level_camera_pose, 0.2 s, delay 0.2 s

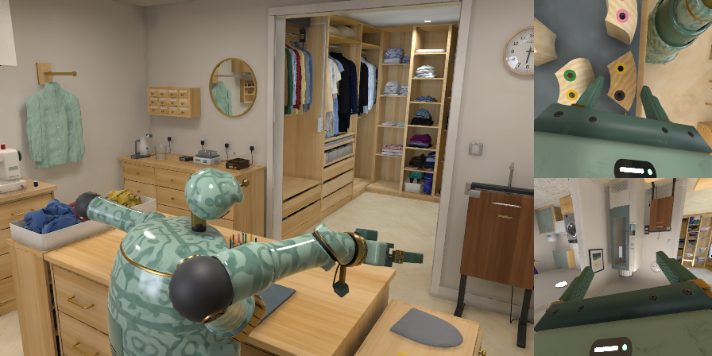R 283 375 854, 81 29 51, -57 21 79, 110. L -341 747 1441, 28 93 -25, -68 1 -73, 65. Base. Camera 1671, 0 23 97, 100 -1 0
R571594463581529551443521579110 L415687610528593475432501427065 B500500500

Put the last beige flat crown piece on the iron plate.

L415687610528593475432501426066
